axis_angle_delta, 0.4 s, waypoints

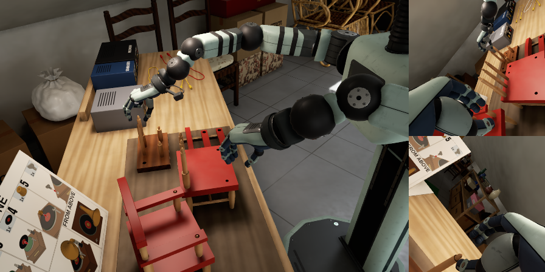R 747 -199 184, 31 3 -95, 95 6 31, 36, tips 13 15 105, 20 64 105, 5 64 106, -8 34 55. L 520 187 285, 15 -14 -98, -70 68 -21, 20, tips 13 -23 105, 18 -56 106, 4 -56 105, -10 -56 102. Base. Camera 663 665 714, -11 -80 -59, -98 18 -6

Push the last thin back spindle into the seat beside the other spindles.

right position: 0.3 -0.3 -0.9; rotation: 0.07 -0.84 -0.53 0.4; gripper: 3.6; thumb: 0.0 0.0 0.0; index: 0.0 0.0 0.0; middle: 0.0 0.0 0.0; ring: 0.0 0.0 -0.1
left position: 0.0 0.0 0.0; gripper: 1.9; thumb: 0.0 0.0 0.0; index: 0.0 0.0 0.0; middle: 0.0 -0.1 0.0; ring: 0.0 0.0 0.0
base: 0.0 0.0 0.0
